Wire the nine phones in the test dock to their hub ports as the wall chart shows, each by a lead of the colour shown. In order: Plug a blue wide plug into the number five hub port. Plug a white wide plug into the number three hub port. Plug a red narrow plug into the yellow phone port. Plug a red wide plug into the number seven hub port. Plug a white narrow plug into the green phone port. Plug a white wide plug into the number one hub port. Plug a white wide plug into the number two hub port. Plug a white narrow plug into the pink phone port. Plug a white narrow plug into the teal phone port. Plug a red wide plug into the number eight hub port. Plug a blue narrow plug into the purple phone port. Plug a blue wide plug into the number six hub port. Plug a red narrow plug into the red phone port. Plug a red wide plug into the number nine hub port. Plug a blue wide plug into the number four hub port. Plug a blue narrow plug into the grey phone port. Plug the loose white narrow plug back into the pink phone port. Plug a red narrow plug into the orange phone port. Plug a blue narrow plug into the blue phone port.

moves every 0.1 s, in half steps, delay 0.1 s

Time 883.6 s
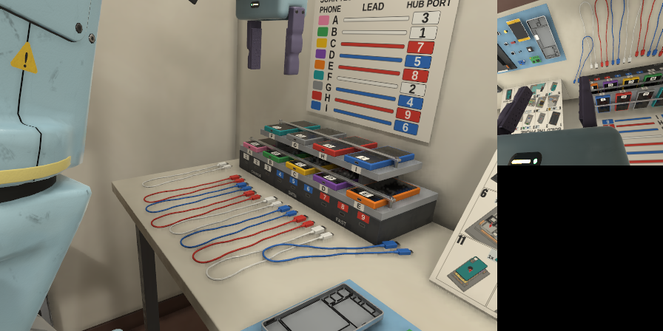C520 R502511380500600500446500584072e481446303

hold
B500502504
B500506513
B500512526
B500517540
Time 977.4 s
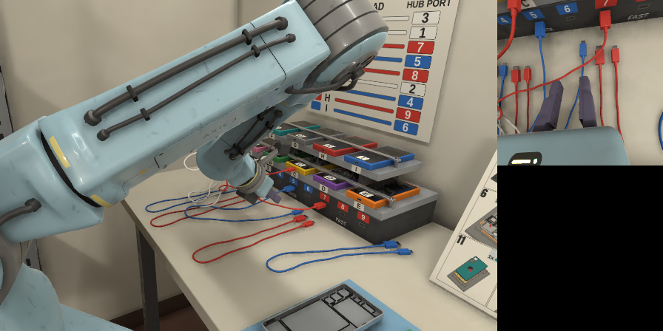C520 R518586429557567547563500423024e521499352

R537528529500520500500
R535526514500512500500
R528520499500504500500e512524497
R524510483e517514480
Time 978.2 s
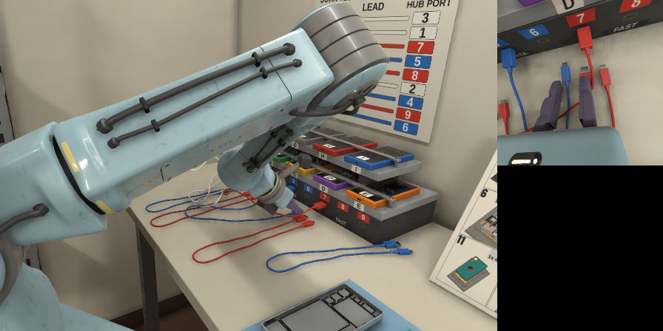C520 R531593429563567539552500415024e523506353

R505504491
R500510498
R500514500
R500514500
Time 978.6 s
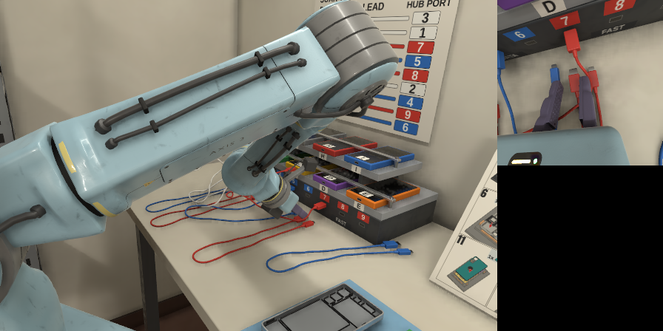C520 R532594427563567539552500415024e524506351

R498512500
R498508498
hold
hold
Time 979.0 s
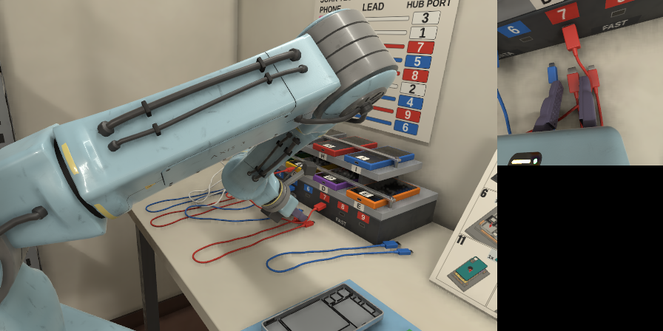C520 R532596427563567539552500415024e525508352

hold
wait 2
R500504498498500500484
hold
R500504498500502502500
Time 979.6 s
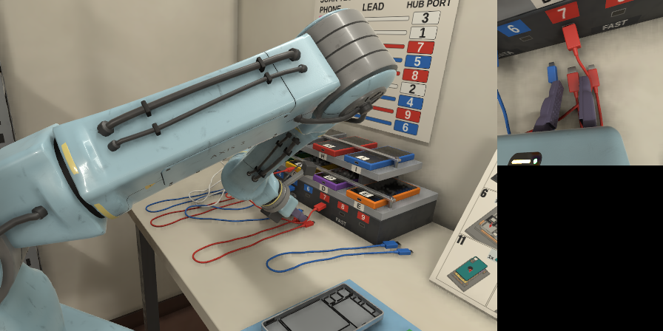C520 R532596427564567539553499415022e525508352

hold
hold
hold
hold
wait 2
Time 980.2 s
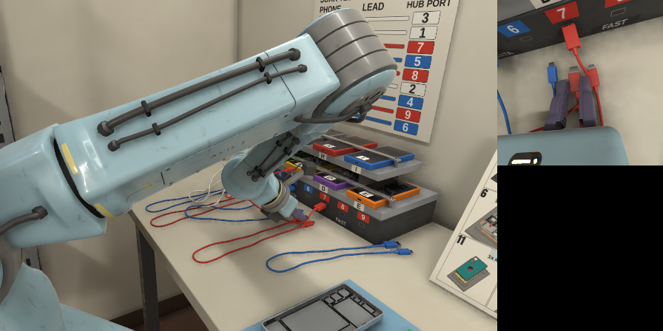C520 R532596427563567539552500415015e525508352

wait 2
R491490495
R479474487e493476491
R467458476e488460484
R466454464500500500500e485448478
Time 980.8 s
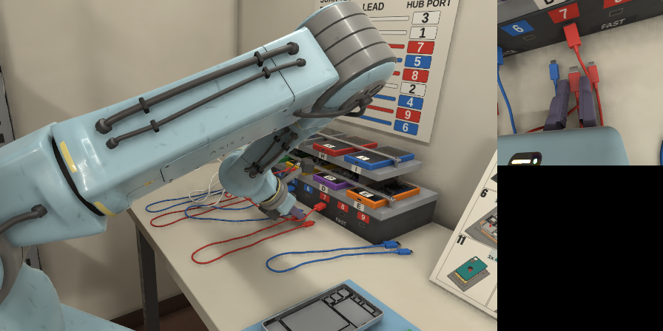C520 R530594426563567539552500415015e524505351

R500460450e496454451
R543476443500498500500e511474429
R571496460e520498432
R578510487500498500500e521518456
